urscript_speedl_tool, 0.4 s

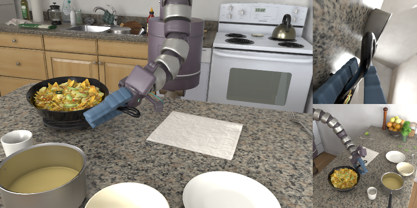R -172 347 707, -71 27 -65, 22 -79 -57, 22. Camera 1349, 1 39 92, 100 -3 0

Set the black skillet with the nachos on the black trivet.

speedl(in_tool([-0.002, -0.002, -0.004, 0.01, 0.01, -0.01]), a=5)
rq_move(225)
